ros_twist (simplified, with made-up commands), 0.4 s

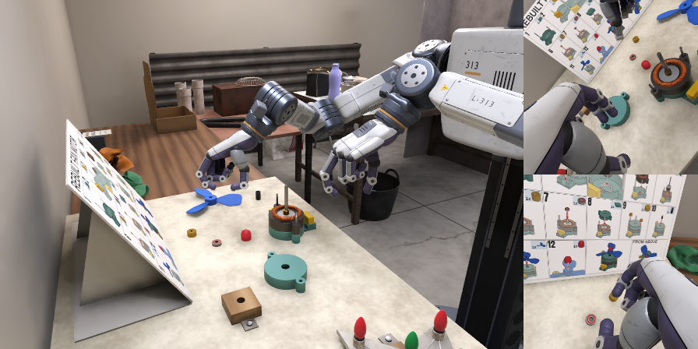R 733 -122 125, 19 28 -94, 84 -54 1, 18, tips 17 23 107, 17 69 108, 6 43 74, -10 40 66, -21 39 60. L 528 46 162, 0 0 -100, -94 34 0, 50, tips 15 -14 124, 24 -80 125, 6 -80 125, -10 -40 66, -21 -40 59. Base. Camera 942 578 462, -36 -85 -38, -92 40 -2

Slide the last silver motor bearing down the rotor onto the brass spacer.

right_twist: {linear: {x: 0.047, y: -0.006, z: -0.150}, angular: {x: 0.02, y: 0.00, z: -0.15}}
right_gripper: {position: 0.018}
right_thumb: {thumb_x: 0.000, thumb_y: 0.000, thumb_z: 0.000}
right_index: {index_x: 0.000, index_y: 0.001, index_z: -0.003}
right_middle: {middle_x: 0.003, middle_y: 0.000, middle_z: 0.000}
right_ring: {ring_x: 0.000, ring_y: 0.000, ring_z: 0.005}
right_little: {little_x: 0.000, little_y: 0.000, little_z: -0.004}
left_twist: {linear: {x: 0.000, y: 0.000, z: 0.000}, angular: {x: 0.00, y: 0.00, z: 0.00}}
left_gripper: {position: 0.050}
left_thumb: {thumb_x: 0.000, thumb_y: 0.000, thumb_z: 0.000}
left_index: {index_x: 0.000, index_y: 0.000, index_z: 0.000}
left_middle: {middle_x: 0.000, middle_y: 0.000, middle_z: 0.000}
left_ring: {ring_x: 0.000, ring_y: 0.000, ring_z: 0.000}
left_little: {little_x: 0.000, little_y: 0.000, little_z: 0.000}
cmd_vel: {linear: {x: 0.000, y: 0.000}, angular: {z: 0.000}}
